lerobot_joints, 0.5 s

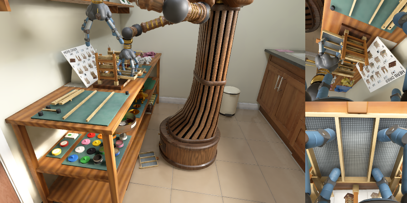R joints 11 72 -90 101 69 -94 57, 568 130 900, 5 -1 -100, 85 53 3, 111, tips 0 -66 178, 65 2 178, 1 65 178, -65 -1 178. L joints 66 90 -71 96 103 -98 -91, 674 405 1181, 5 -25 -97, 56 81 -18, 180, tips 0 100 179, 146 0 157, 0 -99 179, -145 0 158. Torso joints 333. Base. Camera 427 1475 1302, -3 -90 -44, -100 4 0
{"right_j1.pos": 11.1, "right_j2.pos": 71.9, "right_j3.pos": -89.9, "right_j4.pos": 101.0, "right_j5.pos": 69.4, "right_j6.pos": -93.9, "right_j7.pos": 57.1, "right_grip.pos": 57, "right_thumb_x.pos": 0.0, "right_thumb_y.pos": -66.0, "right_thumb_z.pos": 178.5, "right_index_x.pos": 64.9, "right_index_y.pos": 1.6, "right_index_z.pos": 178.3, "right_middle_x.pos": 1.3, "right_middle_y.pos": 64.9, "right_middle_z.pos": 178.2, "right_ring_x.pos": -65.0, "right_ring_y.pos": -1.2, "right_ring_z.pos": 178.1, "left_j1.pos": 66.4, "left_j2.pos": 90.0, "left_j3.pos": -71.1, "left_j4.pos": 96.5, "left_j5.pos": 103.1, "left_j6.pos": -98.2, "left_j7.pos": -91.1, "left_grip.pos": 92, "left_thumb_x.pos": 0.0, "left_thumb_y.pos": 99.9, "left_thumb_z.pos": 179.0, "left_index_x.pos": 146.2, "left_index_y.pos": -0.2, "left_index_z.pos": 157.2, "left_middle_x.pos": 0.1, "left_middle_y.pos": -99.3, "left_middle_z.pos": 178.8, "left_ring_x.pos": -145.5, "left_ring_y.pos": 0.0, "left_ring_z.pos": 157.6, "t1.pos": 333.5, "forward.pos": 0.0, "left.pos": 0.0, "turn_left.pos": 0.0}

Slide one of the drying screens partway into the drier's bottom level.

{"right_j1.pos": 11.0, "right_j2.pos": 72.4, "right_j3.pos": -89.0, "right_j4.pos": 101.6, "right_j5.pos": 70.1, "right_j6.pos": -94.8, "right_j7.pos": 57.6, "right_grip.pos": 58, "right_thumb_x.pos": 0.0, "right_thumb_y.pos": -65.8, "right_thumb_z.pos": 178.5, "right_index_x.pos": 66.8, "right_index_y.pos": 0.2, "right_index_z.pos": 179.3, "right_middle_x.pos": -0.1, "right_middle_y.pos": 66.5, "right_middle_z.pos": 179.1, "right_ring_x.pos": -66.1, "right_ring_y.pos": 0.0, "right_ring_z.pos": 178.7, "left_j1.pos": 66.4, "left_j2.pos": 90.0, "left_j3.pos": -71.1, "left_j4.pos": 96.5, "left_j5.pos": 103.1, "left_j6.pos": -98.2, "left_j7.pos": -91.1, "left_grip.pos": 92, "left_thumb_x.pos": 0.0, "left_thumb_y.pos": 99.8, "left_thumb_z.pos": 179.0, "left_index_x.pos": 146.1, "left_index_y.pos": -0.2, "left_index_z.pos": 157.3, "left_middle_x.pos": 0.1, "left_middle_y.pos": -99.7, "left_middle_z.pos": 178.8, "left_ring_x.pos": -145.5, "left_ring_y.pos": 0.0, "left_ring_z.pos": 157.5, "t1.pos": 333.5, "forward.pos": 0.0, "left.pos": 0.0, "turn_left.pos": 0.0}
